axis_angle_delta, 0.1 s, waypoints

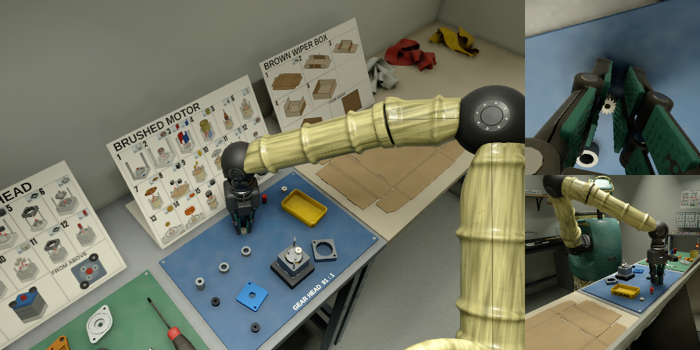R 697 -61 25, 1 0 -100, -22 -98 -1, 14. Camera 113 147 890, 61 -28 -74, -40 -92 1

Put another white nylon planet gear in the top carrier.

position: 0.0 0.0 0.8; rotation: -0.16 -0.05 0.99 0.3; gripper: 1.1
